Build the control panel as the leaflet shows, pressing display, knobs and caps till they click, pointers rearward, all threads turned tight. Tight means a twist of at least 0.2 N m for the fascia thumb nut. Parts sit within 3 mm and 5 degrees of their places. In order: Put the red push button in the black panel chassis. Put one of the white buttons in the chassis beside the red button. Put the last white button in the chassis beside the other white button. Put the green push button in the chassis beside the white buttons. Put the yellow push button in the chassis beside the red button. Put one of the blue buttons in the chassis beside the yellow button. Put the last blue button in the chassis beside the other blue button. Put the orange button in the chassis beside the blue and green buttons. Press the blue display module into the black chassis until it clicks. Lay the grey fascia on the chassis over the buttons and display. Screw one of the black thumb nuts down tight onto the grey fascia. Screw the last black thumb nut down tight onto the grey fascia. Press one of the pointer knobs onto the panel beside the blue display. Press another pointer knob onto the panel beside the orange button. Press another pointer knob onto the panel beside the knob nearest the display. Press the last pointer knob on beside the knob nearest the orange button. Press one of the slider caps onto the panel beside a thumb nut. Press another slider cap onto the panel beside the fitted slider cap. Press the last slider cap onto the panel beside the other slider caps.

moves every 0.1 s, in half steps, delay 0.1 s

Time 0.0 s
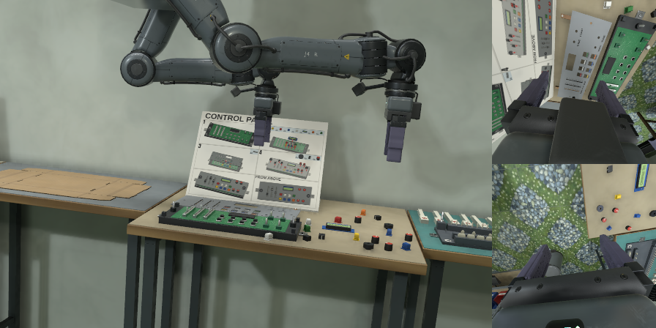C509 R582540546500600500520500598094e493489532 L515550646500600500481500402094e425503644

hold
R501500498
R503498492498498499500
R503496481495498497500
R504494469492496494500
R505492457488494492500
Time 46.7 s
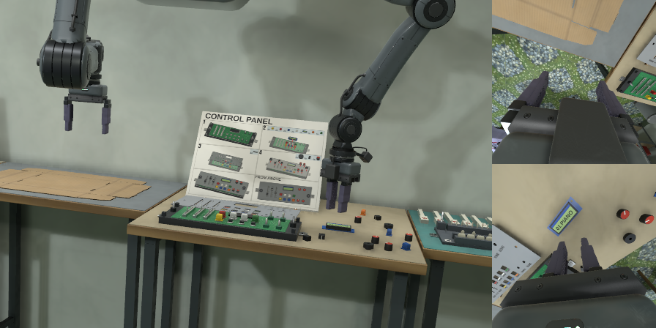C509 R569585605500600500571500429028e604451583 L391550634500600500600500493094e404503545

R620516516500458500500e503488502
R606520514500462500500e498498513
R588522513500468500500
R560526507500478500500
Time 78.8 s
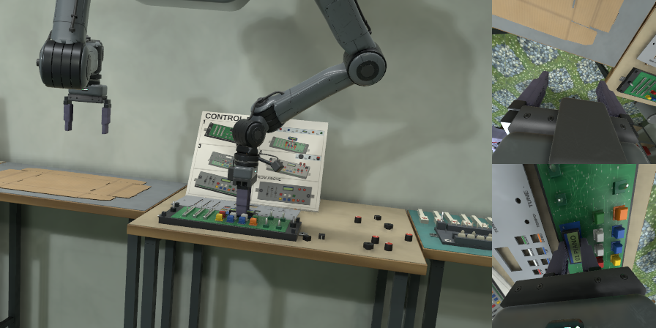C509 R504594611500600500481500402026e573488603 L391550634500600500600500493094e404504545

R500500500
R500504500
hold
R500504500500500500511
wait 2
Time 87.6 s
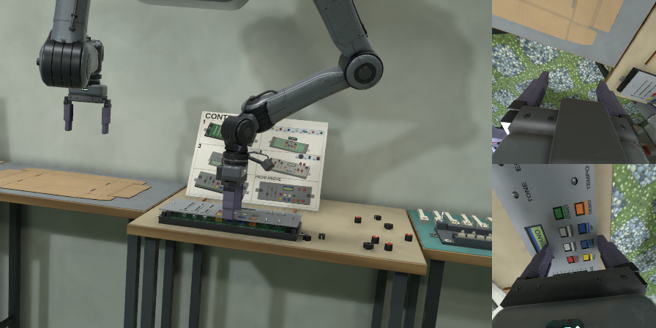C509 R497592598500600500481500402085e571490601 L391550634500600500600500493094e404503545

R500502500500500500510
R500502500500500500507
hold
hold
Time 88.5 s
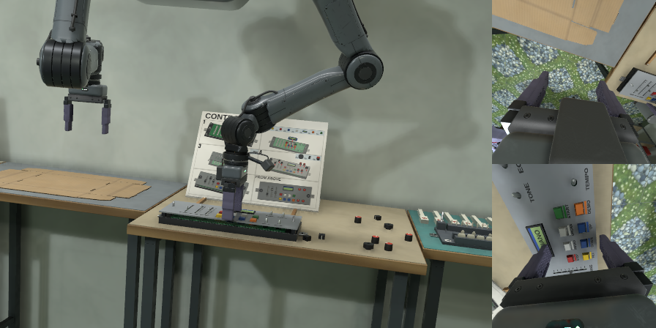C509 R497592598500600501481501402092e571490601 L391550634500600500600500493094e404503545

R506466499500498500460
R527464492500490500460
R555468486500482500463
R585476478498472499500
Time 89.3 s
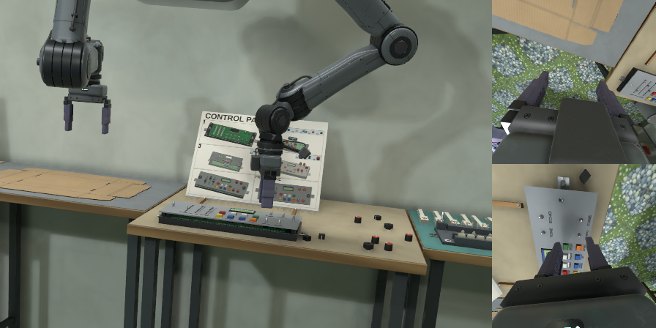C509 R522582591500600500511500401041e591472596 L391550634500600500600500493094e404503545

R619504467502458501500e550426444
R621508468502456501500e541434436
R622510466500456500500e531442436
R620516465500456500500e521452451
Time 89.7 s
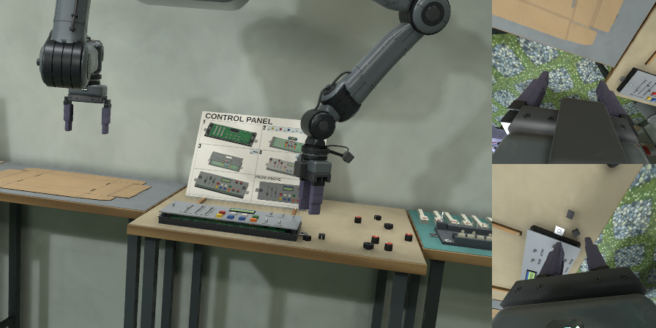C509 R549583584500600500542500409041e603455584 L391550634500600500600500493094e404503545

R616522467500458500500e513466463
R601528472500464500500e506484473
R584534475500470500500e501500488
R556536485500480500500e495516504
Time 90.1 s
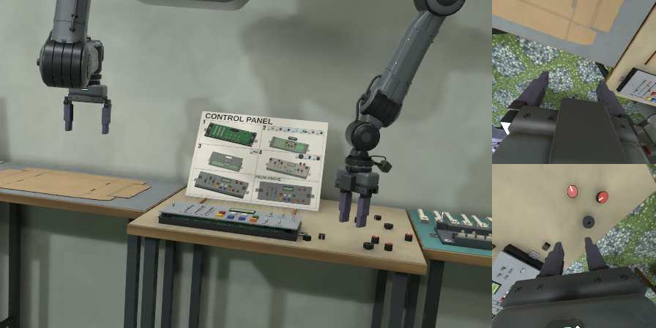C509 R574587577500600500568500426041e606448575 L391550634500600500600500493094e404503545

R530534491500488500500
R511520498
R503506499
hold
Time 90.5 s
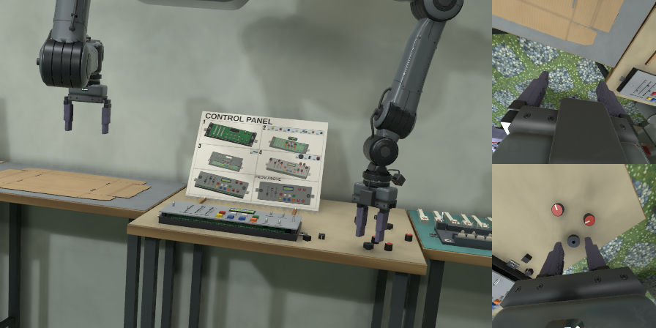C509 R582594574499600500575500434041e605451576 L391550634500600500600500493094e404503545

hold
R499516502
R501530503
R501528503
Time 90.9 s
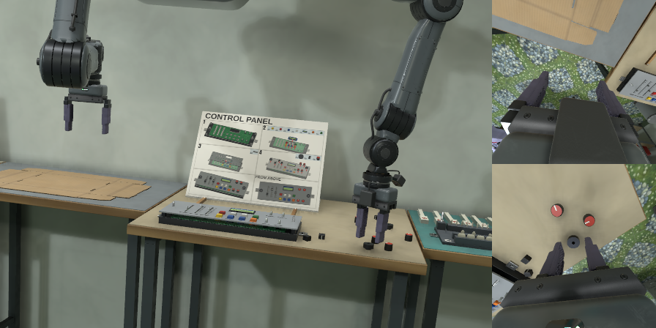C509 R583595574500600500575500434041e604452577 L391550634500600500600500493094e404503545

R502518501
R501510498
hold
hold
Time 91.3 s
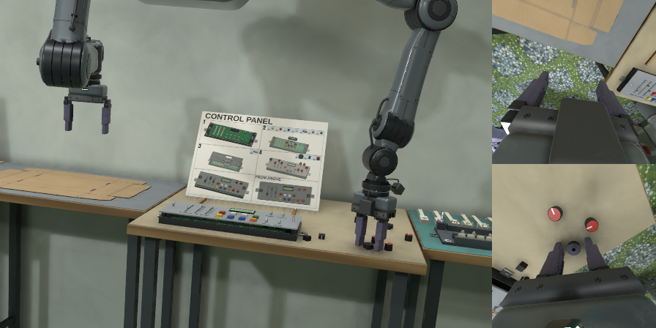C509 R583600575500600500575500434041e603457578 L391550634500600500600500493094e404503545

R500498500501500498460
hold
R500500500
hold
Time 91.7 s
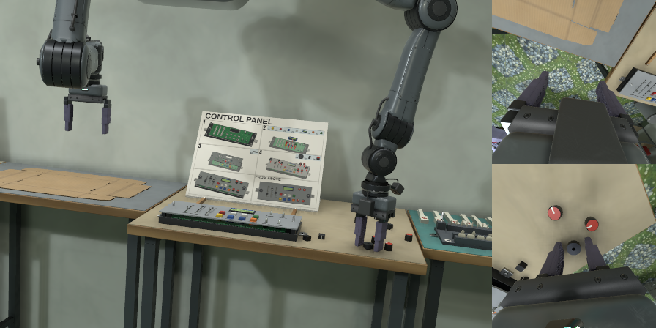C509 R583600575500600500575500434041e603457578 L391550634500600500600500493094e404503545

hold
hold
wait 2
R500486500
R497470501500498500500
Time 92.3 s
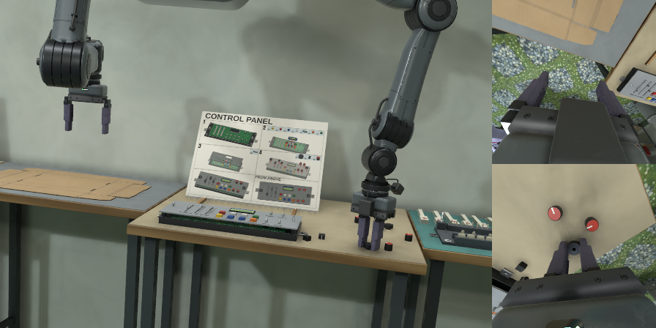C509 R583600575500600500575500434024e603457578 L391550634500600500600500493094e404503545

R484458506500488500500
R461452512500474500500
R432454522500458500500
R410462526499444502500
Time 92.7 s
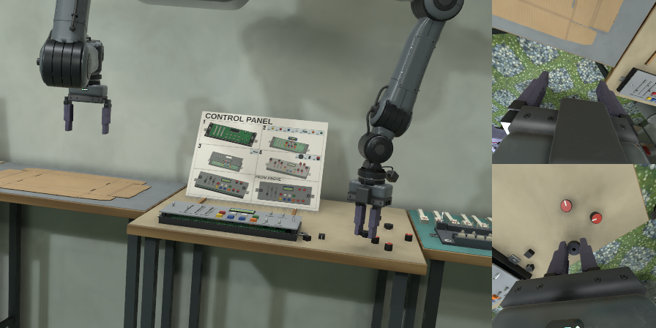C509 R578591576500600501581500442024e605450576 L391550634500600500600500493094e404503545

R397472532499434502500
R394478532500432500500e488528543
R392482531500432500500
R393486534500432500500
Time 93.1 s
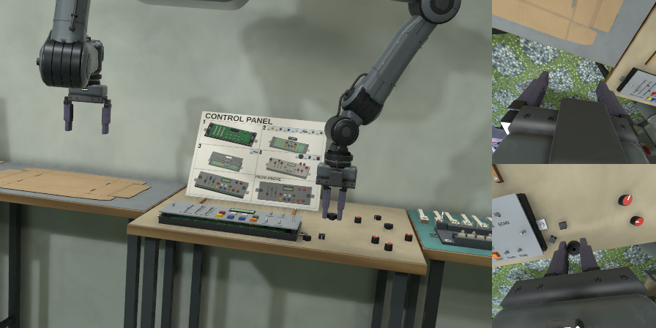C509 R559585582500600500598500480024e604452581 L391550634500600500600500493094e404503545

R391490533500430500500
R391492533500430500500
R391492533500432500500
R394494532500432500500e425558590
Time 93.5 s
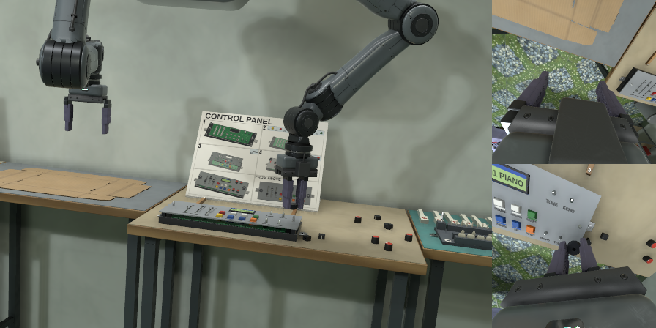C509 R535582589500600500594500533024e596464595 L391550634500600500600500493094e404503545

R393496534498432499500
R393498534498430499500
R392500531500430500500
R392500531500432500500
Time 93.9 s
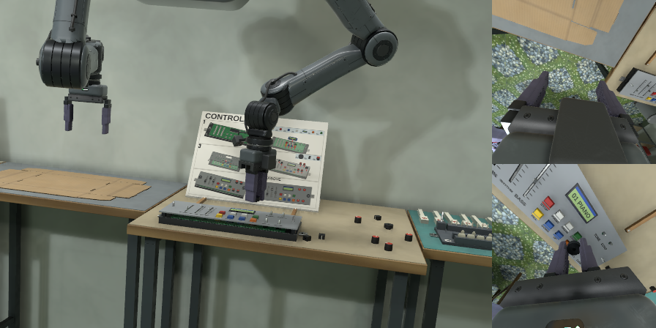C509 R508581597500600500558500581024e577476614 L391550634500600500600500493094e404503545

R391502533498432499500
R391504533498432499500
R392506531500432500500
R397508532500432500500
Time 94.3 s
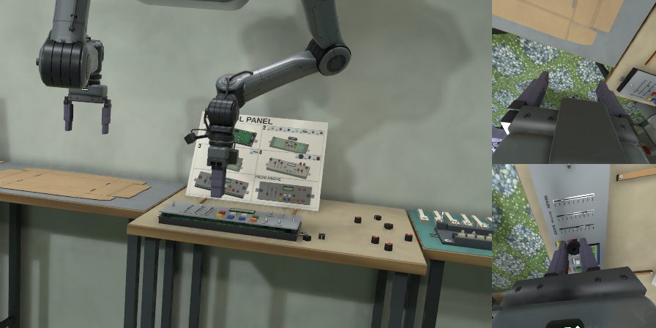C509 R484581604500600500509500600024e550483628 L391550634500600500600500493094e404503545

R406512528500438500500
R418514525500448500500
R440516517499462502500
R462518510499476502500
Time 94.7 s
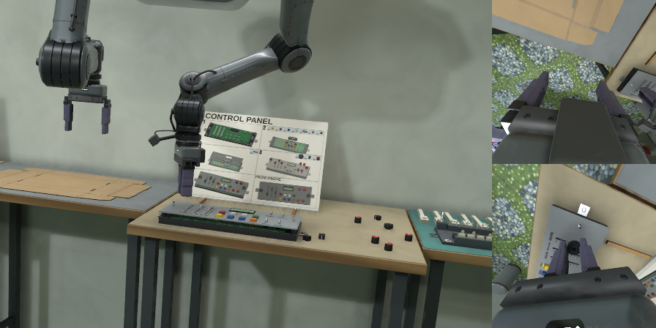C509 R463584610501600500462500593024e526483635 L391550634500600500600500493094e404503545

R484512506
R494504501502498501500
hold
hold
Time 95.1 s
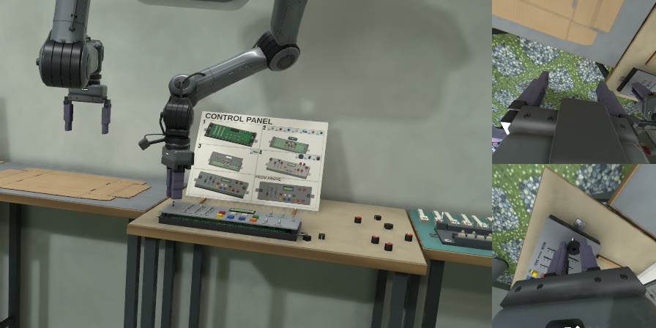C509 R457586612500600500452500588024e520483635 L391550634500600500600500493094e404503545

R501504498
R501508498
R499510497
R500510500
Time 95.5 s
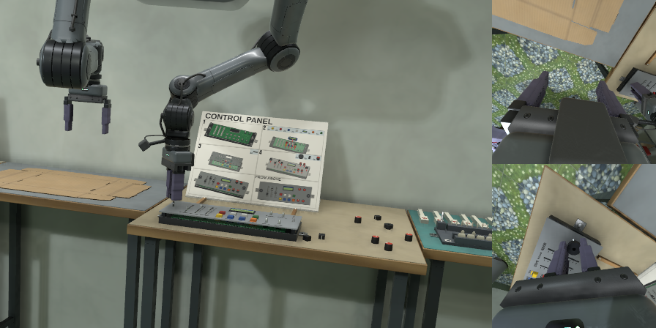C509 R457587611500600500452500588024e520483634 L391550634500600500600500493094e404503545

R500508500
R500506500
hold
hold
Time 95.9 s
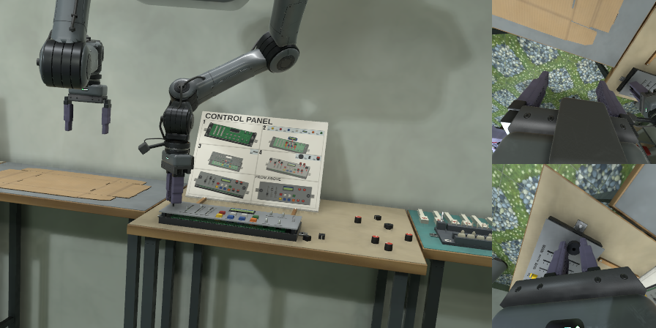C509 R457589611500600500452500588024e520484634 L391550634500600500600500493094e404503545

hold
R500504500
R502508501
R500508500
R501506498498508499500
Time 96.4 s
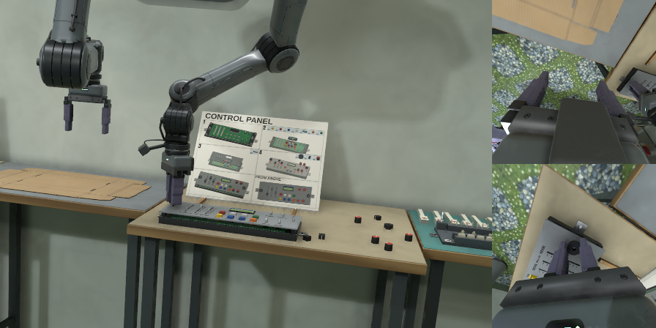C509 R457590611500600500452500588024e520484633 L391550634500600500600500493094e404503545

R501504498498546499500
R501504498500588500500
R501504498500606500500
R501504498500610500500
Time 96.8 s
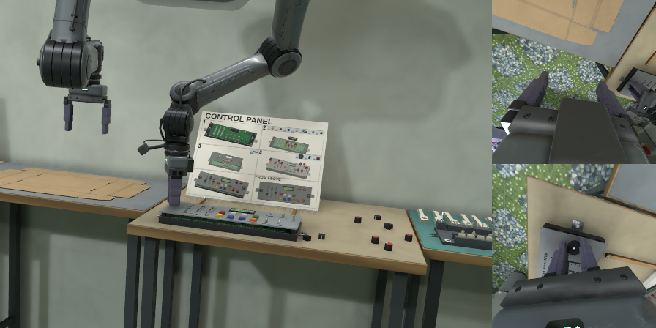C509 R457591611500600500485500599024e523488630 L391550634500600500600500493094e404503545

R501504498500612500500
R501504498500612500500
R501504498500612500500
R501504498500612500500
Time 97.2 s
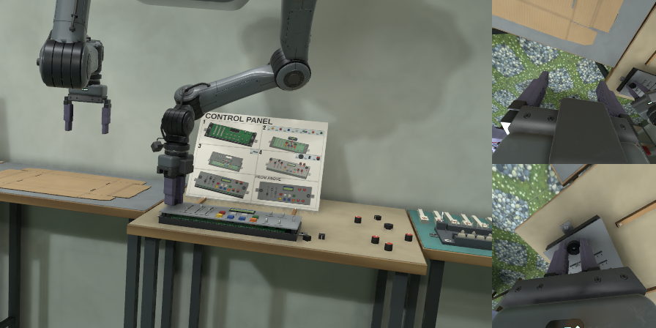C509 R457591611500600500564500577024e529496620 L391550634500600500600500493094e404503545

R499504497500610500500e517536432
R499502497500610500500
R499502497500612500500
R499502497500612500500
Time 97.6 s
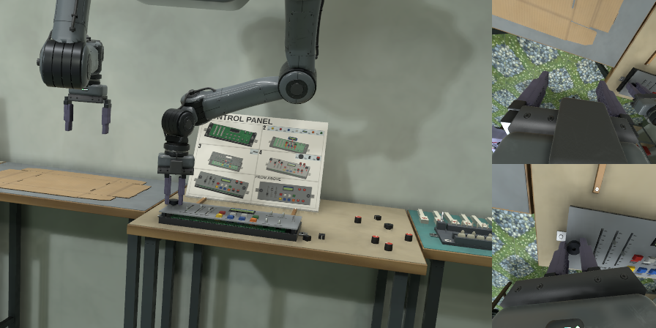C509 R457591612500600500600500504024e533503606 L391550634500600500600500493094e404503545

R499502497500612500500
R499502497500612500500
R499502497500612500500
R499502497499610502500
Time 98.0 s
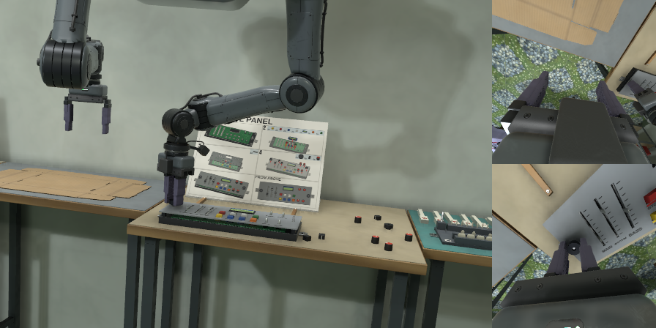C509 R458591612500600501569500427024e534508590 L391550634500600500600500493094e404503545

R499502497499610502500
R498502499500612500500
R498502499500612500500
R498502499500612500500
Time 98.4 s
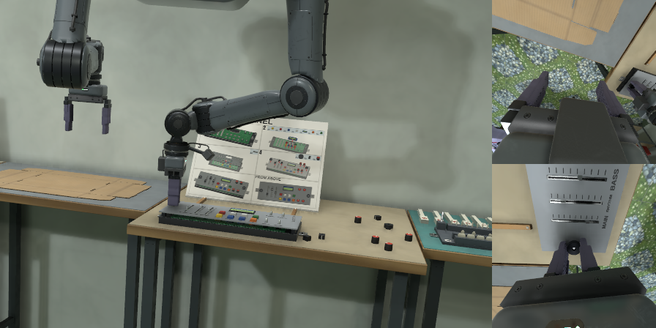C509 R458591611500600500492500400024e535510577 L391550634500600500600500493094e404503545

R498502499500612500500
R498502499500610500500
R498502499500610500500
R498502499500612500500
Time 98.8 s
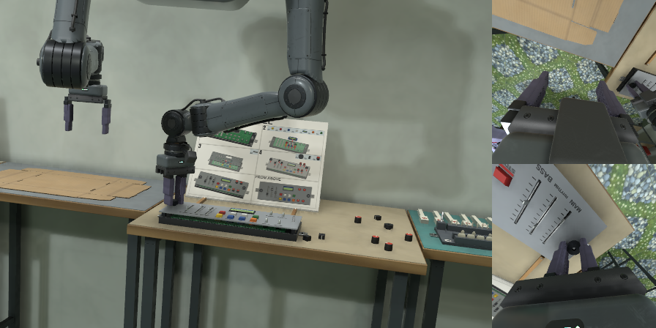C509 R458591611501600500420501440024e533511569 L391550634500600500600500493094e404503545

R498502499500612500500
R498502499500604500510
R498502499500564500507
R498502499500522500500
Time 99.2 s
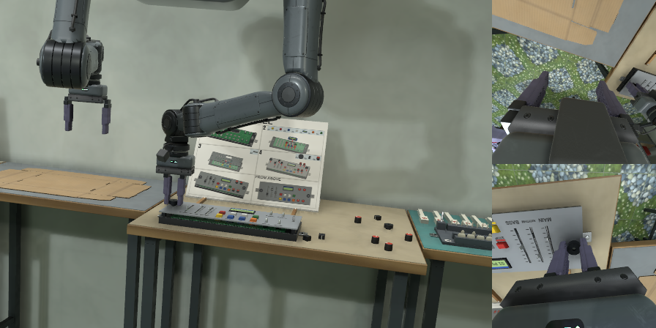C509 R458591611501600500402501518024e529511563 L391550634500600500600500493094e404503545

hold
R501502498500502500500
hold
R500500500500492500500
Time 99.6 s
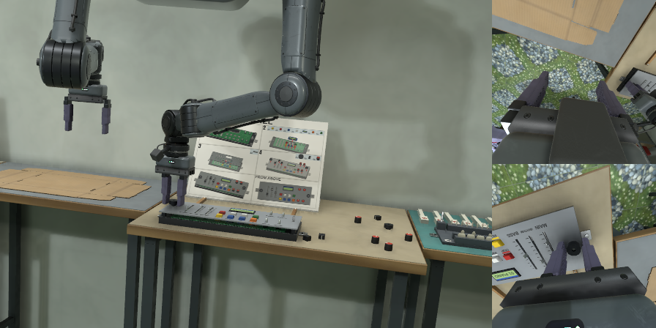C509 R457591611500600500404500528031e528510562 L391550634500600500600500493094e404503545

R499500502500452500500
R500500500500412500500
R502500501500394500500
R500500500499390502500
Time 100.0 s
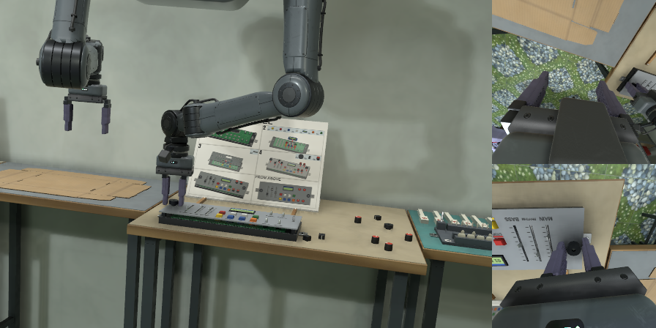C509 R457591611501600500400501493031e530511565 L391550634500600500600500493094e404503545

R500500500499392502500
R500500500500392500500
R500500500500392500500
R500500500497392501500
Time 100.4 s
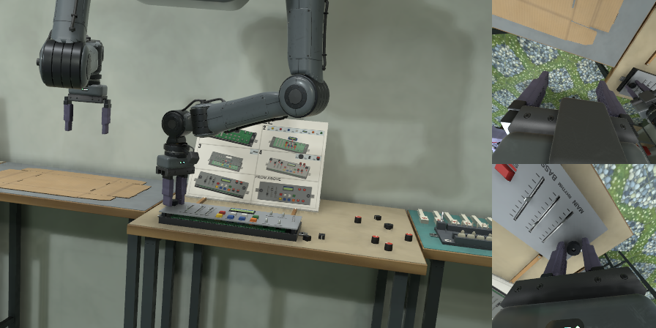C509 R458591611500600501440501420031e534510571 L391550634500600500600500493094e404503545

R500500500498392499500
R499500502500392500500
R500500500500392500500e500494558
R500500500497392501500
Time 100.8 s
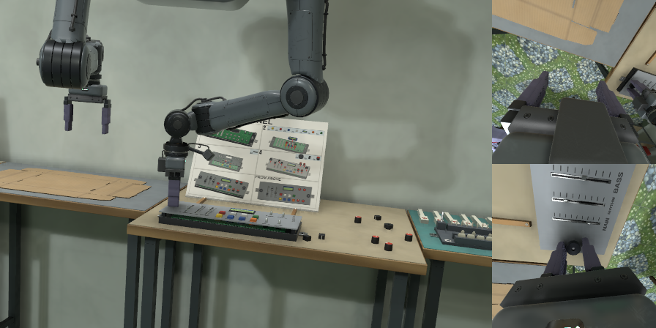C509 R457591611500600501519501402031e535510580 L391550634500600500600500493094e404503545

R499500502498392499500
R498500499500392500500
R500500500498392499500
R500500500498392499500
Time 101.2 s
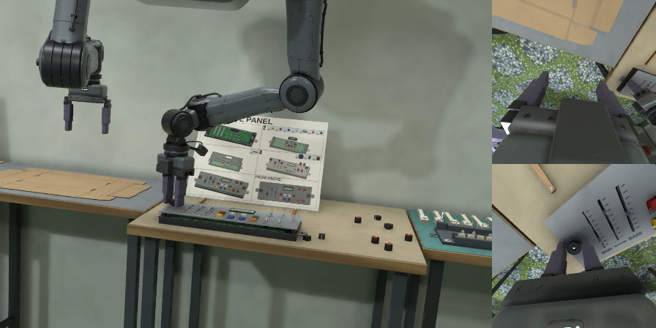C509 R457591611500600501586500449031e534507595 L391550634500600500600500493094e404503545

R497500501497392501500
R500500500497392501500
R502500501500390500500
R500500500500390500500
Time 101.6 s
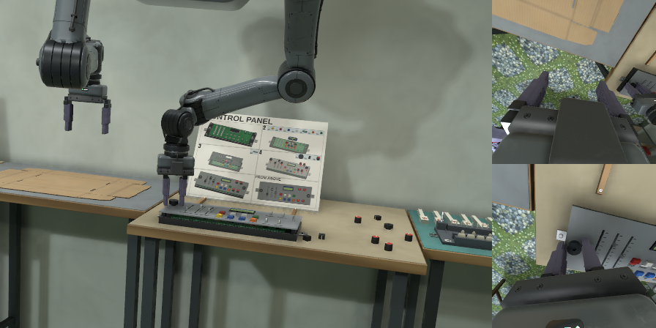C509 R457591611500600500595500531031e532501611 L391550634500600500600500493094e404503545

R498500499497392501500
R500498500497392501500
R500500500500392500500
R500500500500392500500
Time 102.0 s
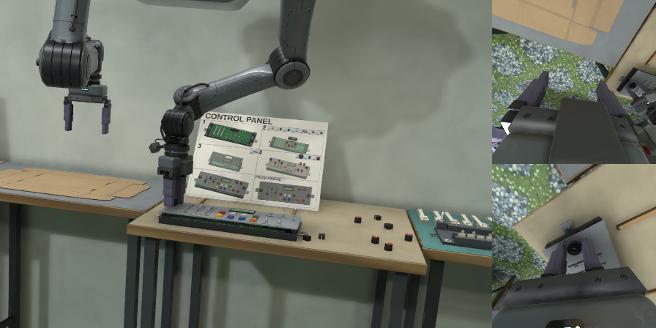C509 R457591611500600500549500587031e527493624 L391550634500600500600500493094e404503545

R498500499500392500500
R500500500500398500468e470466533
R500500500498438499500
R500500500498480499500
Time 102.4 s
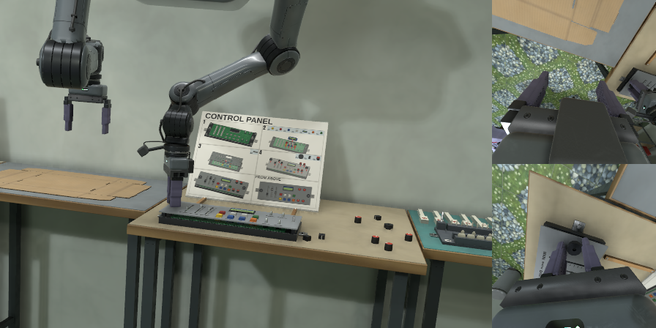C509 R457591611500600501460499592031e520485633 L391550634500600500600500493094e404503545

hold
hold
hold
hold
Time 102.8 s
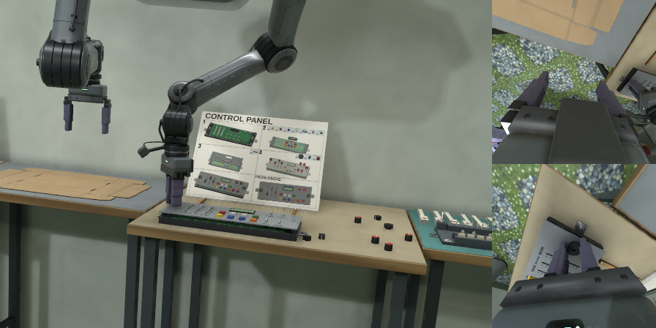C509 R457591611501600500452500588025e518484633 L391550634500600500600500493094e404503545

hold
R501498498500546500500
R501498498500594500500
R501498498500610500500
R501498498500610500500
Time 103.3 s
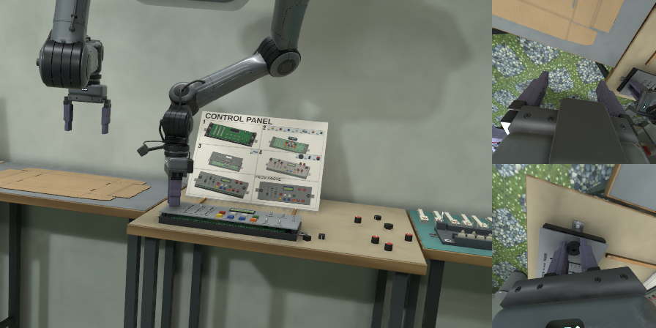C509 R457591611501600500485500599024e522488630 L391550634500600500600500493094e404503545

R501498498500610500500
R501498498500610500500e531540444
R501498498500610500500
R499498497500610500500
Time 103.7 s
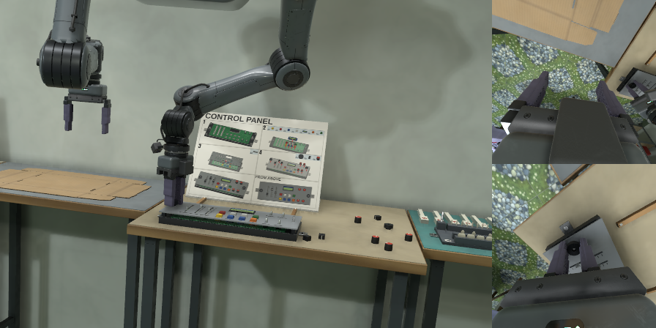C509 R457591611500600500564500577024e529496620 L391550634500600500600500493094e404503545

R499498497500610500500
R499498497500610500500
R499498497500610500500
R499498497500610500500
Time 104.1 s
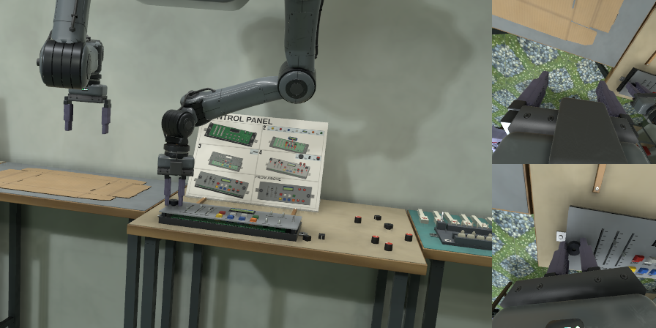C509 R457591611500600500600500503024e533503606 L391550634500600500600500493094e404503545

R499498497500612500500
R498498499500612500500
R499498497500610500500
R499498497500610500500
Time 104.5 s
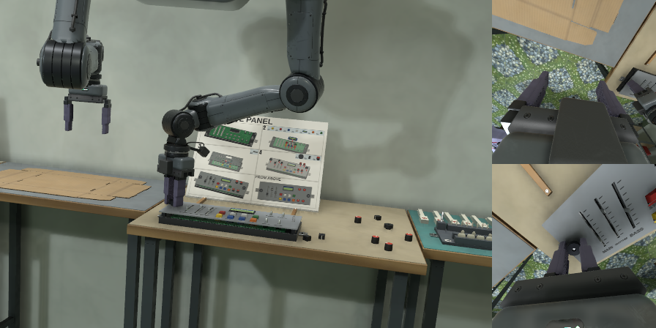C509 R458591611500600500568500427024e535508591 L391550634500600500600500493094e404503545

R499498497500610500500
R499498497500610500500
R499498497500610500500
R498498499499612502500
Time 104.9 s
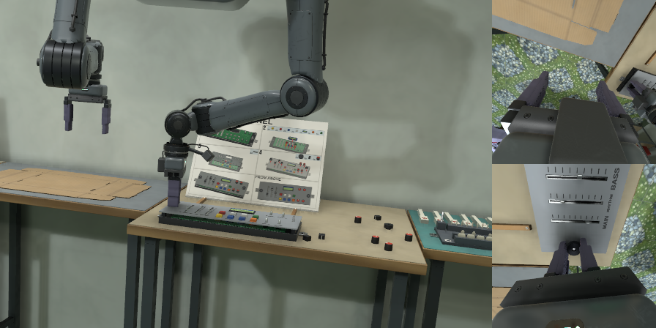C509 R458591611500600500491501400024e535510578 L391550634500600500600500493094e404503545

R498498499499612502500
R498498499500610500500
R498498499500610500500
R498498499500610500500
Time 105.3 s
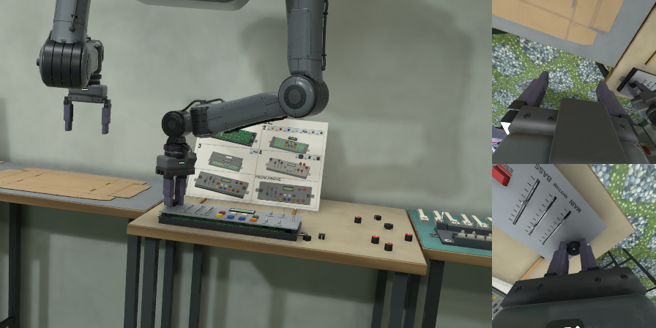C509 R458592611500600500420501440024e533511569 L391550634500600500600500493094e404503545

R498498499500610500500
R498498499500604500510
R499498497500564500507
R499498497500522500500
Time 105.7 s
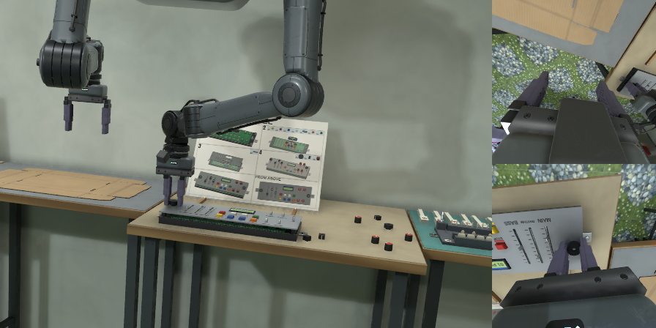C509 R458592611500600500402500518024e529511563 L391550634500600500600500493094e404503545

hold
hold
hold
R501498503500492500500
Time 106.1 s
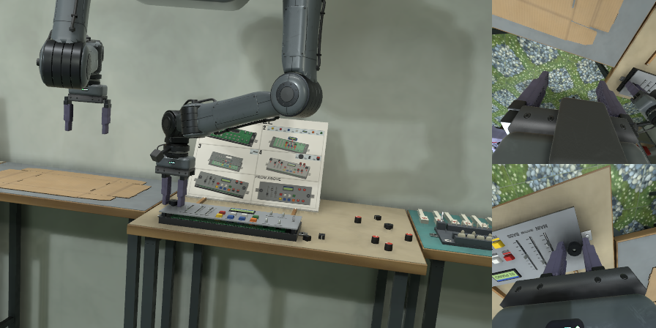C509 R458591611500600500404500528032e529511562 L391550634500600500600500493094e404503545

R501500503500454500500
R499500502500412500500
R500500500500394500500
R500500500499390502500
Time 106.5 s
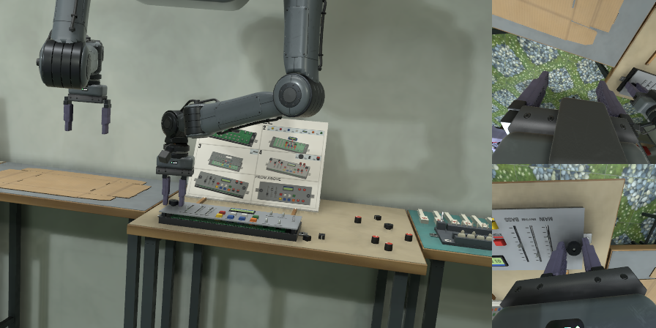C509 R457591611500600500400501493031e531511565 L391550634500600500600500493094e404503545

R500500500497390501500
R500500500500392500500
R500500500500392500500
R500500500498392499500
